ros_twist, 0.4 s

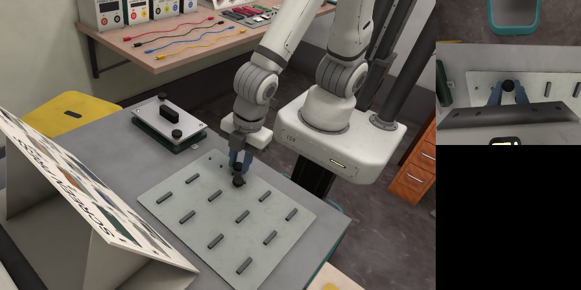R 447 -51 29, 0 0 -100, -7 100 0, 26. Camera 943 222 544, -63 -44 -63, -64 76 11

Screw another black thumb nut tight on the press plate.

twist: {linear: {x: -0.003, y: -0.011, z: 0.036}, angular: {x: 0.00, y: 0.00, z: 0.14}}
gripper: {position: 0.020}
